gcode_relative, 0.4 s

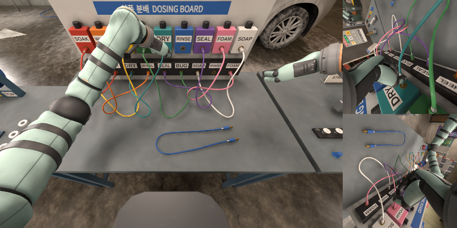R 494 -310 1075, 80 -1 -60, -19 95 -27, 0, tips 15 31 90, 15 47 91, 6 37 62. L 681 40 1041, 80 1 -60, 20 94 27, 6, tips 15 -36 103, 15 -54 93, 3 -54 106. Base. Head 0 45. Camera 156 -2 1327, 58 0 -81, 0 -100 0

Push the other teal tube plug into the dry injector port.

T2 G91 G1 X4.5 Y0.7 Z-0.3 A0.0 B0.0 C0.0 S0.0
